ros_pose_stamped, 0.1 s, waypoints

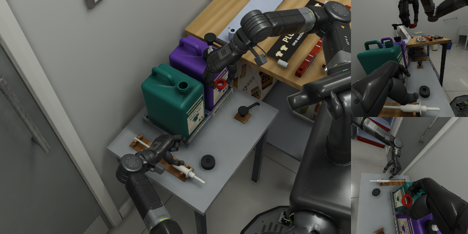R 426 -241 322, 1 1 -100, 79 61 1, 34, tips 15 23 124, 24 72 125, 6 71 125, -10 41 61, -22 40 55. L 484 -51 145, -50 -35 -79, -14 93 -33, 34, tips 15 -13 125, 15 -80 125, 7 -43 74, -10 -40 66, -21 -39 60. Base. Camera 127 541 1397, 29 -47 -83, -91 -41 -8
right_pose: {position: {x: 0.4258, y: -0.2409, z: 0.3220}, orientation: {x: 0.442, y: 0.897, z: 0.005, w: 0.003}}
right_gripper: {position: 0.0339}
right_thumb: {thumb_x: 0.0148, thumb_y: 0.0226, thumb_z: 0.1245}
right_index: {index_x: 0.0235, index_y: 0.0719, index_z: 0.1252}
right_middle: {middle_x: 0.0058, middle_y: 0.0711, middle_z: 0.1249}
right_ring: {ring_x: -0.0100, ring_y: 0.0410, ring_z: 0.0607}
right_little: {little_x: -0.0215, little_y: 0.0403, little_z: 0.0548}
left_pose: {position: {x: 0.4837, y: -0.0507, z: 0.1455}, orientation: {x: 0.022, y: -0.947, z: 0.180, w: 0.266}}
left_gripper: {position: 0.0336}
left_thumb: {thumb_x: 0.0151, thumb_y: -0.0130, thumb_z: 0.1245}
left_index: {index_x: 0.0153, index_y: -0.0798, index_z: 0.1250}
left_middle: {middle_x: 0.0066, middle_y: -0.0435, middle_z: 0.0741}
left_ring: {ring_x: -0.0100, ring_y: -0.0399, ring_z: 0.0659}
left_little: {little_x: -0.0214, little_y: -0.0392, little_z: 0.0597}
base: {forward: 0.0000, left: 0.0000, turn_left: 0.000}

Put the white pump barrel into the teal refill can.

right_pose: {position: {x: 0.4258, y: -0.2400, z: 0.3220}, orientation: {x: 0.439, y: 0.898, z: 0.005, w: 0.001}}
right_gripper: {position: 0.0194}
right_thumb: {thumb_x: 0.0149, thumb_y: 0.0262, thumb_z: 0.1240}
right_index: {index_x: 0.0231, index_y: 0.0717, index_z: 0.1247}
right_middle: {middle_x: 0.0058, middle_y: 0.0694, middle_z: 0.1243}
right_ring: {ring_x: -0.0100, ring_y: 0.0413, ring_z: 0.0605}
right_little: {little_x: -0.0212, little_y: 0.0403, little_z: 0.0546}
left_pose: {position: {x: 0.4876, y: -0.0508, z: 0.1380}, orientation: {x: 0.002, y: -0.962, z: 0.153, w: 0.227}}
left_gripper: {position: 0.0332}
left_thumb: {thumb_x: 0.0152, thumb_y: -0.0131, thumb_z: 0.1245}
left_index: {index_x: 0.0154, index_y: -0.0802, index_z: 0.1250}
left_middle: {middle_x: 0.0066, middle_y: -0.0435, middle_z: 0.0735}
left_ring: {ring_x: -0.0101, ring_y: -0.0399, ring_z: 0.0658}
left_little: {little_x: -0.0210, little_y: -0.0393, little_z: 0.0595}
base: {forward: -0.0001, left: 0.0007, turn_left: 0.000}
